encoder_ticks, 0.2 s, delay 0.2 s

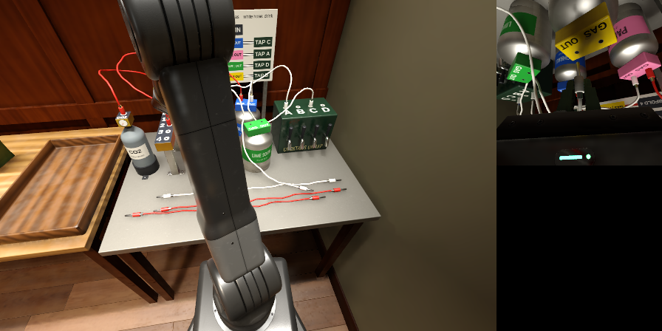R joints -26 25 95 -47 43 82, 612 100 291, 59 -26 -76, 42 91 0, 14. Torso joints 403. Base. Head -2 45. Camera -88 -3 697, 71 -3 -71, -4 -100 0
1748,2332,3128,1509,2532,2980,14,403,0,0,2048,2020,2560

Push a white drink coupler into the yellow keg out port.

1750,2336,3135,1501,2525,2991,0,403,0,0,2048,2020,2560
